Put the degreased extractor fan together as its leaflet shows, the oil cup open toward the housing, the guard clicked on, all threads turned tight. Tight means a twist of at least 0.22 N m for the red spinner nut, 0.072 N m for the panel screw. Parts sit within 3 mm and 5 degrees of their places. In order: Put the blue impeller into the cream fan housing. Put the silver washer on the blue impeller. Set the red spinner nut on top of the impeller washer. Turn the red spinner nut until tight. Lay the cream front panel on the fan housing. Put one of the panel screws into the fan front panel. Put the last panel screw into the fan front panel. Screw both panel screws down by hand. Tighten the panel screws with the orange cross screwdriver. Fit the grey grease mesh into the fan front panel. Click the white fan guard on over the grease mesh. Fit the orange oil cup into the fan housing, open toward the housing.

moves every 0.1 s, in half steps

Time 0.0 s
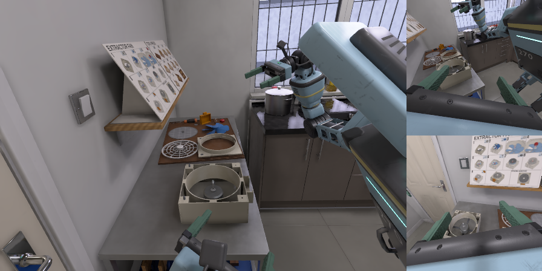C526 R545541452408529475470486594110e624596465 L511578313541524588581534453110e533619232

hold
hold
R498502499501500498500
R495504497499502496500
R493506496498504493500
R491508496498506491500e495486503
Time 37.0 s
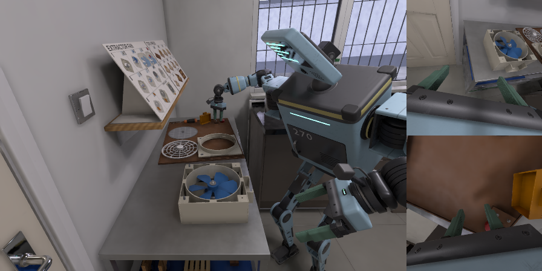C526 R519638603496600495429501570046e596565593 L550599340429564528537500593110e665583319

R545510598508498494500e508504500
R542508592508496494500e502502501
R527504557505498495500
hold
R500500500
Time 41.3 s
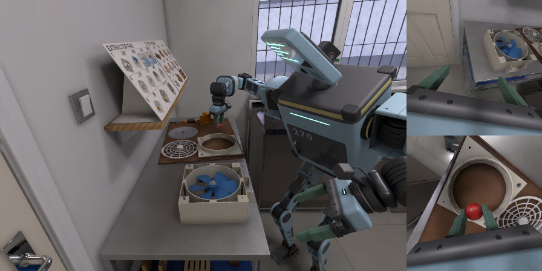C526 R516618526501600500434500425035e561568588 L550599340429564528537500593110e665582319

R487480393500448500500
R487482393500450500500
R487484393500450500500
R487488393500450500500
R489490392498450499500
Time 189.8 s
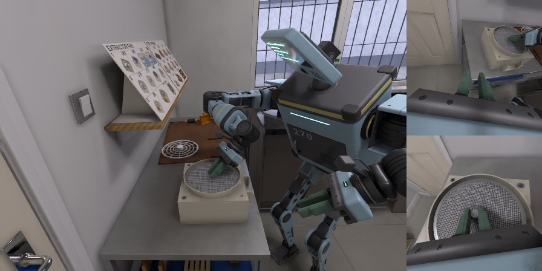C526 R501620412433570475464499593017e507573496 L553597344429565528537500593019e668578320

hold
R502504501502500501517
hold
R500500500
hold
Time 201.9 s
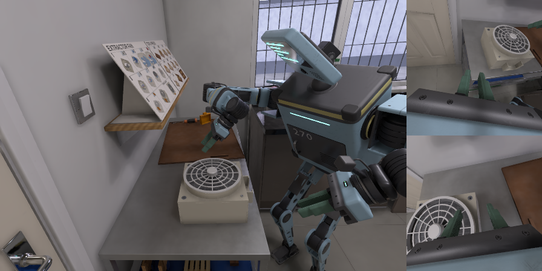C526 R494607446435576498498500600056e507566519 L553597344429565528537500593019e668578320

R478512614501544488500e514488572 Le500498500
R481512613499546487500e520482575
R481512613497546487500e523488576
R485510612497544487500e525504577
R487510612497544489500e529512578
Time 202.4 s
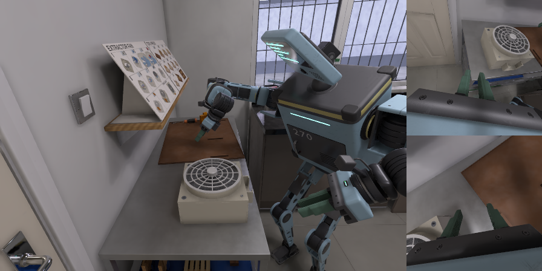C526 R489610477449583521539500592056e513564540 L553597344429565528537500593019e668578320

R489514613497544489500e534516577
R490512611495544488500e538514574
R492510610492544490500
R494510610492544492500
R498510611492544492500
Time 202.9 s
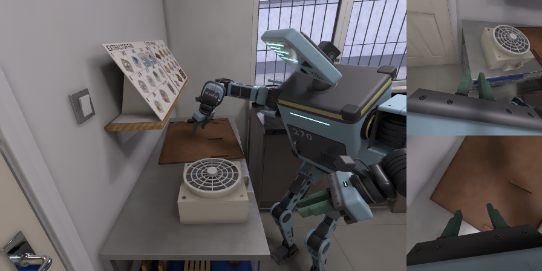C526 R486613507469589533573500569056e524569561 L553597344429565528537500593019e668578320

R502510610492544492500
R509512608492544492500
R513510607491544494500
R518510606489544495500
R522510607488544497472
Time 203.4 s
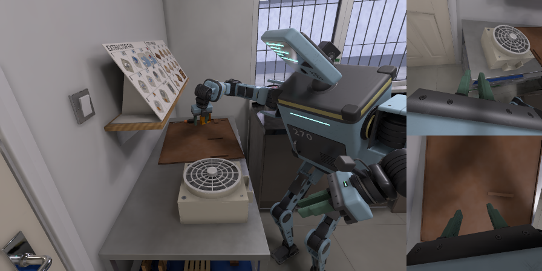C526 R489615534487593534593499537056e541575578 L553597344429565528537500593019e668578320

R524510606490542497500
R522510605490542497500
R520510605488544499500
R518512604488544499500
R516510605490544499500e556496523 Le498500499
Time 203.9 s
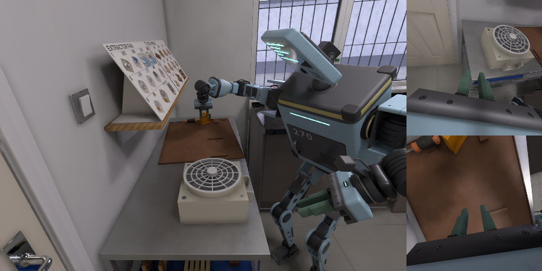C526 R495618562501597525600500497028e559579588 L553597344429565528537500593019e668578320

R512508604489544501500e551480518
R506508603489544503500e542472513
R500510603488544505500e533478509
R497510605490544506500e517494505
R495508604490544506500e506502502
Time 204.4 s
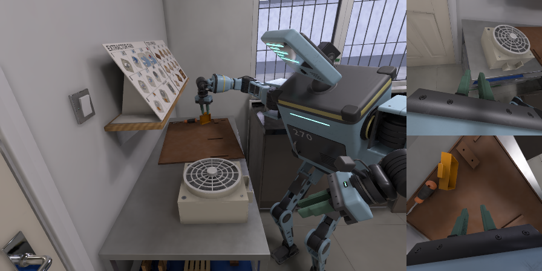C526 R496621594507599511588500452028e569575591 L553597344429565528537500593019e668578320

R494510602490544508500e498502499
R494510602492544508500e490502497
R494510604492544508500e477506494
R494510595492540508500
R497508559497524505500
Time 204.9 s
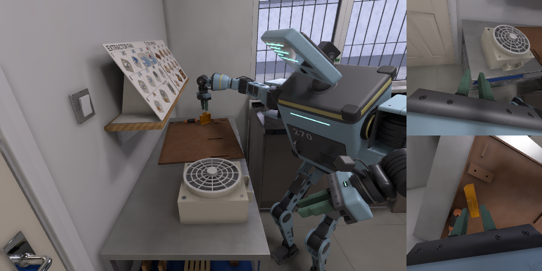C526 R494623621502600500563499422028e565575590 L553597344429565528537500593019e668578320

R497502520
R498500499502500501500
hold
R498504499
R496524499
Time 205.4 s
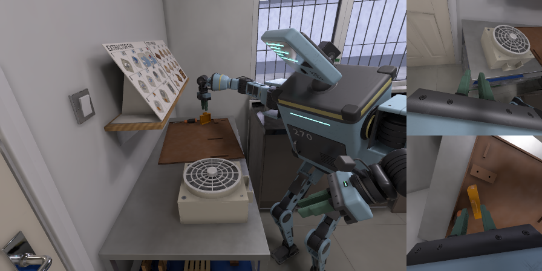C526 R494624622502600501562500421028e564575589 L553597344429565528537500593019e668578320

R496544499
R498538499
R500520500
hold
R500502500
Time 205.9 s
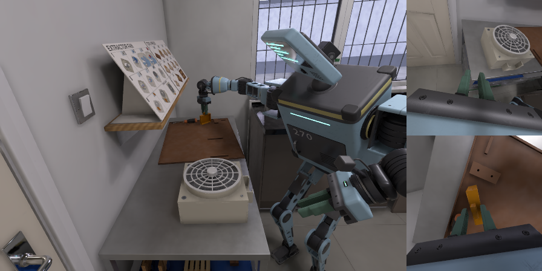C526 R494631621502600501562500421028e564576589 L553597344429565528537500593019e668578320

R500500500500500500479
hold
hold
hold
hold
R500500500500500500496
R500500500500500500504
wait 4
R500474494500496500500
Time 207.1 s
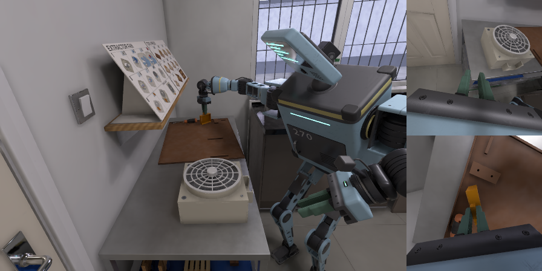C526 R494631621502600501562500421011e564576589 L553597344429565528537500593019e668578320

R499450481500490500500
R496458451502472501500e515498506
R494476420502454499500e521508506
R496486404501446498500
R498488398501440498500
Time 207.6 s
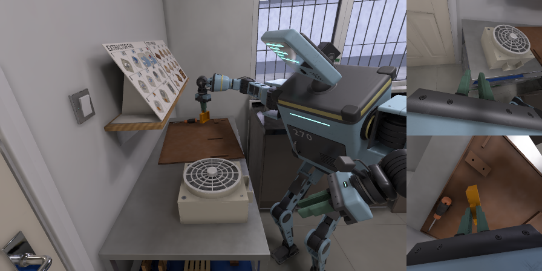C526 R493622606501600503583501444011e568576591 L553598344429565528537500593019e668578320

R503486395501438498500
R505486394501436498500
R509484395500436500500e504504501
R511484395500436500500e498504499
R512484398501436498500e488502497
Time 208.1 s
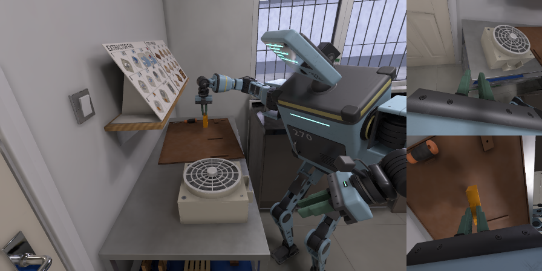C526 R495618578499600505600501500011e570575591 L553597344429565528537500593019e668578320

R515482396501434498500e483500495
R519482397500434500500e483502495
R521482398500434500500e479502494
R524482399500434500500e470500490
R524480399500434500500e466500489
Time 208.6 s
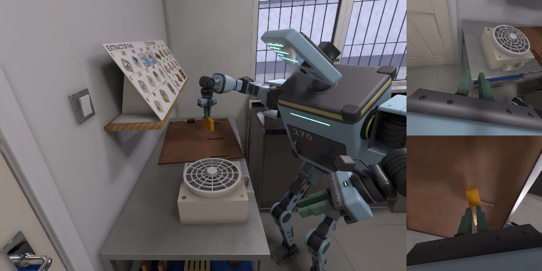C526 R500613550497600505581500559011e564576590 L553597344429565528537500593019e668578320

R526480399500432500500
R528480400500434500500
R532480401500434500500
R532480401499434502500
R534480401499436502500
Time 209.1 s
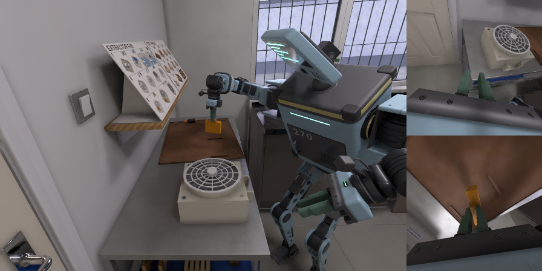C526 R508608522493600503530500595011e552574584 L553597344429565528537500593019e668578320

R534480401500438500500
R537480400500438500500
R537482400499438502500
R538482402498440501500
R540482403498442499500e428480427 Le498500499
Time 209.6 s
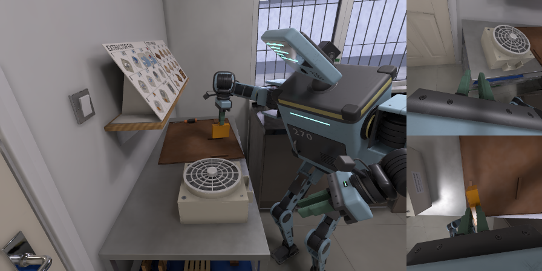C526 R519603496492600498472500596011e532572570 L553597344429565528537500593019e668578320

R540482401498444499500e431476418
R540482401499444502500e434474412
R542484403498446501500e440480404
R540484401498450499500e446482399
R540488401498452499500e454482391
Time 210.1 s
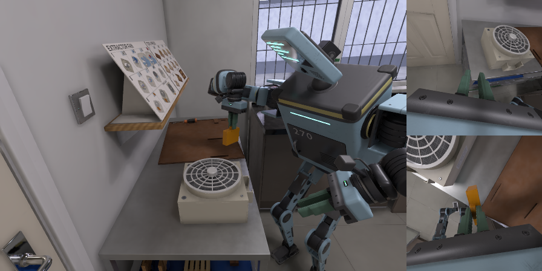C526 R530598469494600493428500570011e514565545 L553597344429565528537500593019e668577320

R540488401498454501500e463484387
R538490400498456501500e474482386
R537494400498458499500
R531498398498460499500
R527504397498462499500
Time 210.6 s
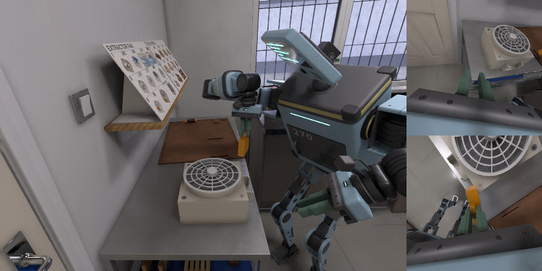C526 R540596442497599490406501535011e507562514 L553597344429565528537500593019e668578320

R519512397498466499500
R508520399498466501500
R490532404498468501500
R479540416498472499500
R480528449498482499500
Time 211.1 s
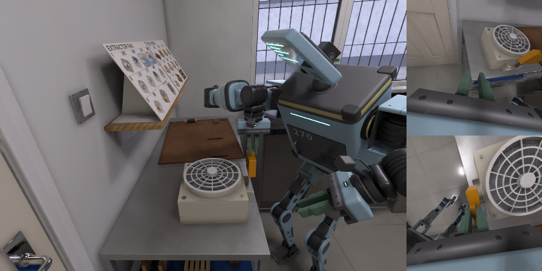C526 R541603415501599489400501504011e509566490 L553597344429565528536500593019e668578320

hold
R498500501
R499500502
R498504499
R490518499
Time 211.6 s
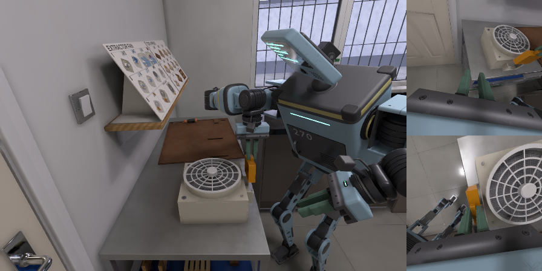C526 R540604413501599488400501502011e509568489 L553597344429565528537500593019e668578320

R485532500
R485532500
R490524499
R494520500e499504504
R498518501
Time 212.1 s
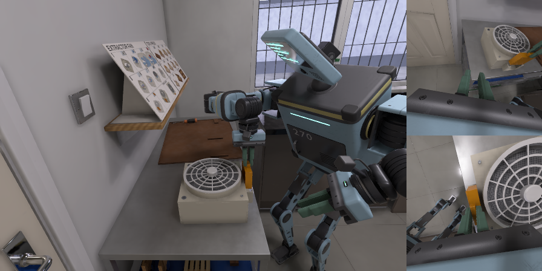C526 R537612413501599488400502502011e508571491 L553597344429565528537500593019e668578320

R498510506
R498506508
R498510506501500502500
R498514501503500503500
R498512501506500502500
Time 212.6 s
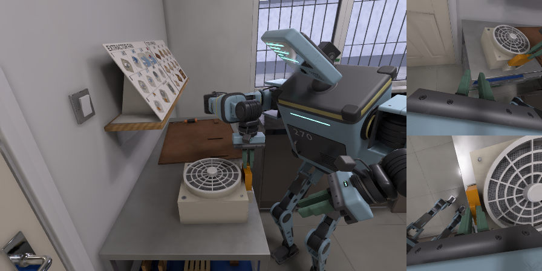C526 R537614414501599488400501502011e508573492 L553597344429565528537500593019e668578320

hold
hold
hold
R498508501506500502500
R498514499508500500500
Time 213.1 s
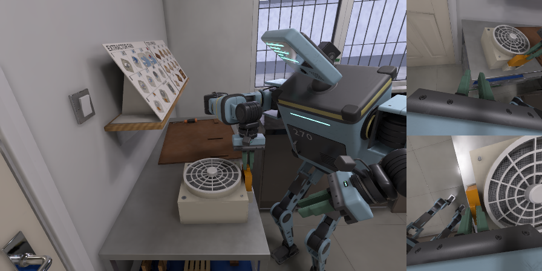C526 R537616413501600490400501502011e508573491 L553597344429565528537500593019e668578320

R499516498510500501500
R499516498510500501500
R499518498
R499518498506500502500
R499518498506500500500
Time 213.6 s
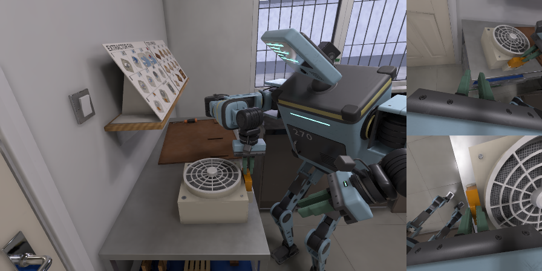C526 R537620412501600496400501502011e509574487 L553597344429565528537500593019e668578320

R499518498506500500500
R500518500
R500518500
R500518500
R500516500
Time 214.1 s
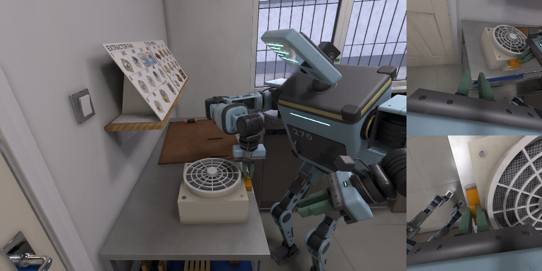C526 R537625412501600498400501502011e510577485 L553597344429565528537500593019e668578320

R500510500
hold
hold
R502504501500500500510
R502500501500500500506
R502478501
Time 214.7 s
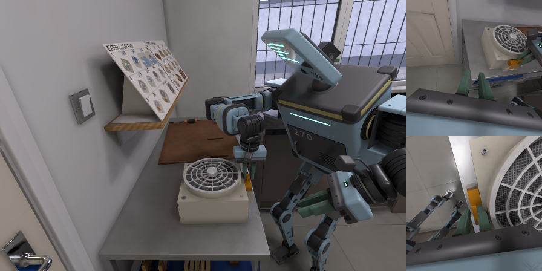C526 R538625412501600499400501502017e510577485 L553597344429565528537500593019e668578320

R498452499
R503436503498502499500
R508432508494502500533
R517434521487506501500
R526438534479508501500
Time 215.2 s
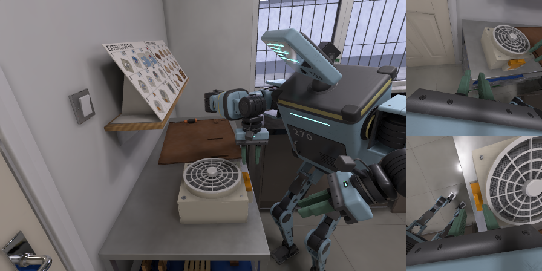C526 R540608415500600491400501505044e509570488 L553597344429565528537500593019e668578320

R531442541473510501500
R532450544473512501500e492476562
R522470528484508500500e496484540
hold
hold
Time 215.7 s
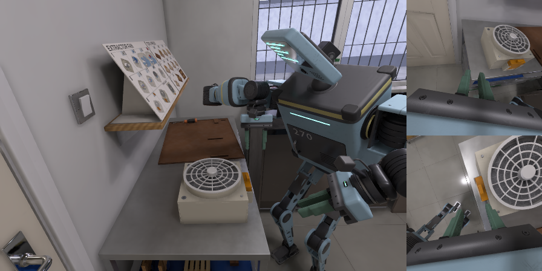C526 R545599423498597476401501511050e507566500 L553597344429565528537500593019e668578320

hold
hold
hold
hold
hold
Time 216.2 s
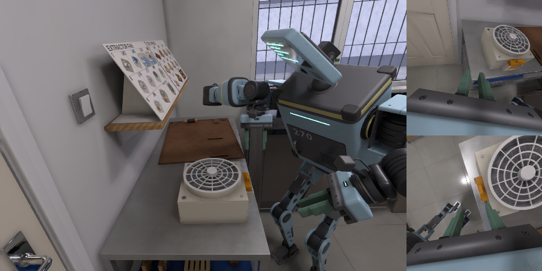C526 R545599422499597476401501511050e507565500 L553597344429565528537500593019e668578320

hold
hold
hold
hold
hold
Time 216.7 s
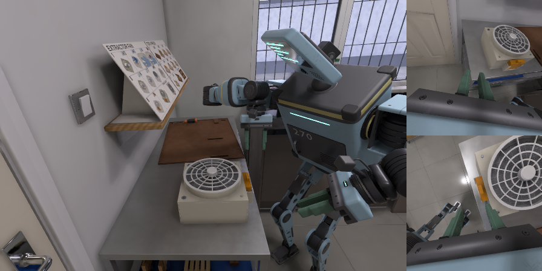C526 R545599422499597476401501511050e507565500 L553597344429565528537500593019e668578320

done
